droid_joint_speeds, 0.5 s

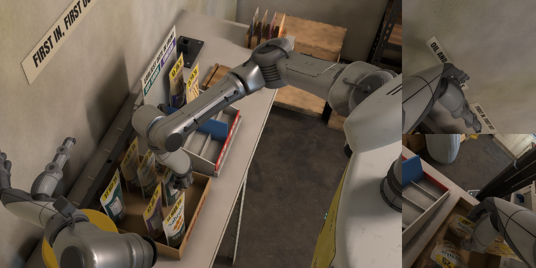R joints 43 46 -62 102 74 -91 -121, 547 -245 123, 34 0 -94, -94 1 -34, 46, tips 14 20 134, 25 82 135, 7 82 135, -11 82 131. L joints 39 39 -25 138 19 -68 144, 620 92 640, 43 -90 2, -88 -42 24, 104, tips 9 10 133, 25 -112 135, 7 -113 135, -11 -113 131. Torso joints 938. Base. Camera 199 435 1294, 21 -57 -79, -94 -35 0

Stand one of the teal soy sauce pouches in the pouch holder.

[-0.01, 0.01, -0.01, 0.05, -0.01, -0.02, 0.05, 0.71, 0.003, 0.017, 0.000, 0.000, -0.014, 0.000, 0.000, -0.019, 0.000, 0.000, -0.015, 0.000, 0.00, 0.00, 0.00, 0.00, 0.00, 0.00, 0.00, 0.00, 0.000, 0.000, 0.000, 0.000, 0.000, 0.000, 0.000, 0.000, 0.000, 0.000, 0.000, 0.000, 0.000, 0.000, 0.000, 0.000]
